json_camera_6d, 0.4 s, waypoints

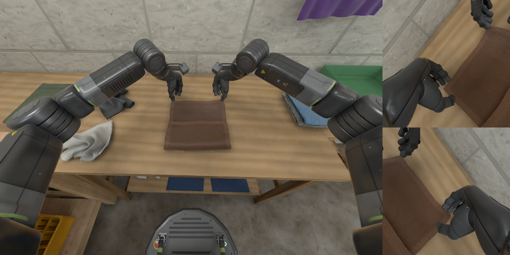R 124 -139 613, 0 69 73, -37 -68 64, 30, tips 15 24 124, 21 69 126, 4 69 125, -12 70 122, -27 72 110. L -68 -139 613, 0 69 73, -38 67 -63, 30, tips 15 -24 124, 21 -69 126, 4 -70 125, -13 -70 121, -28 -72 109. Base. Head 0 46. Camera 1271, 0 -59 -81
{"right": {"position": [0.124, -0.139, 0.613], "rotation": [-0.930, 0.269, -0.252, -0.369, -0.677, 0.637], "gripper": 0.030, "thumb": [0.015, 0.024, 0.124], "index": [0.021, 0.069, 0.126], "middle": [0.004, 0.069, 0.125], "ring": [-0.012, 0.070, 0.122], "little": [-0.027, 0.072, 0.110]}, "left": {"position": [-0.068, -0.139, 0.613], "rotation": [0.924, 0.278, -0.261, -0.381, 0.672, -0.635], "gripper": 0.030, "thumb": [0.015, -0.024, 0.124], "index": [0.021, -0.069, 0.126], "middle": [0.004, -0.070, 0.125], "ring": [-0.013, -0.070, 0.121], "little": [-0.028, -0.072, 0.109]}, "base": [0.000, 0.000, 0.000], "head": [0.001, 0.799]}

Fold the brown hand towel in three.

{"right": {"position": [0.124, -0.144, 0.650], "rotation": [-0.929, 0.299, -0.216, -0.369, -0.752, 0.547], "gripper": 0.030, "thumb": [0.015, 0.024, 0.125], "index": [0.021, 0.070, 0.126], "middle": [0.004, 0.069, 0.125], "ring": [-0.012, 0.069, 0.122], "little": [-0.027, 0.072, 0.110]}, "left": {"position": [-0.065, -0.141, 0.647], "rotation": [0.924, 0.306, -0.229, -0.382, 0.748, -0.542], "gripper": 0.030, "thumb": [0.015, -0.024, 0.125], "index": [0.021, -0.070, 0.125], "middle": [0.004, -0.071, 0.125], "ring": [-0.013, -0.070, 0.121], "little": [-0.028, -0.072, 0.109]}, "base": [0.000, 0.000, 0.000], "head": [-0.002, 0.798]}
